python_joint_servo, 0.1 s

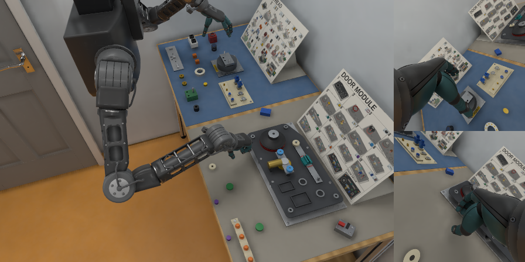R joints -16 44 -1 122 47 -60 -9, 422 -289 69, 0 1 -100, 86 51 1, 40, tips 15 20 124, 24 75 125, 7 74 125, -10 40 66. L joints 5 42 -2 142 41 -95 25, 417 252 254, 0 -1 -100, -98 20 0, 96, tips 15 12 123, 21 -106 124, 4 -106 125, -13 -107 122. Torso joints 466. Base. Camera 264 -1008 1097, 0 64 -77, 99 -10 -8
right.servo_j([-0.274, 0.762, -0.025, 2.125, 0.824, -1.047, -0.158])
right.gripper.move(0.040)
right.move_thumb(0.015, 0.020, 0.124)
right.move_index(0.024, 0.075, 0.125)
right.move_middle(0.007, 0.074, 0.125)
right.move_ring(-0.010, 0.040, 0.066)
left.servo_j([0.095, 0.738, -0.028, 2.471, 0.710, -1.666, 0.438])
left.gripper.move(0.096)
left.move_thumb(0.015, 0.012, 0.123)
left.move_index(0.021, -0.106, 0.124)
left.move_middle(0.004, -0.106, 0.125)
left.move_ring(-0.013, -0.107, 0.122)
torso.move(0.466)
base.move(0.000, 0.000, 0.000)

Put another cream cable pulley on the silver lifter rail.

right.servo_j([-0.503, 0.808, 0.066, 2.194, 0.892, -0.938, -0.273])
right.move_thumb(0.015, 0.020, 0.125)
right.move_ring(-0.010, 0.041, 0.065)
left.servo_j([0.097, 0.739, -0.029, 2.471, 0.709, -1.667, 0.438])
